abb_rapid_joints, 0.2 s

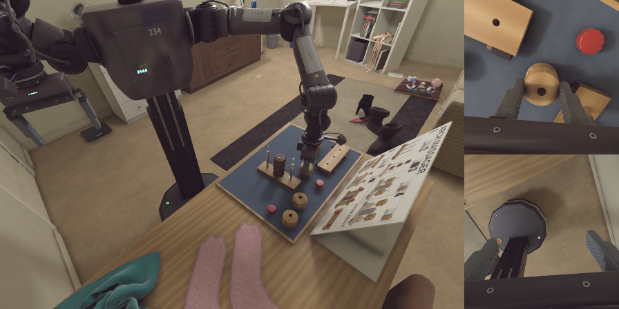R joints -12 133 37 127 -75 44 152, 368 -249 397, 0 0 -100, 0 -100 0, 110. L joints 90 56 -121 80 -59 5 -26, 491 397 53, 0 0 -100, 62 -78 0, 43. Torso joints 773. Base. Camera 901 -57 662, -68 26 -68, 43 90 -9
T_ROB_R: MoveAbsJ [-11.6,133.0,36.8,126.8,-74.8,44.0,151.8], vmax, fine, tool0;
T_ROB_R: g_MoveTo 110.0;
T_ROB_L: MoveAbsJ [89.8,56.3,-121.3,80.2,-58.9,4.9,-26.0], vmax, fine, tool0;
T_ROB_L: g_MoveTo 43.2;
Set_torso [773.5];
Set_base [0.0,0.0,0.0];

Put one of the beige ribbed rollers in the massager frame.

T_ROB_L: MoveAbsJ [89.8,56.2,-121.3,80.0,-59.0,5.1,-26.1], vmax, fine, tool0;
T_ROB_L: g_MoveTo 33.0;
Set_base [-0.1,0.0,0.0];
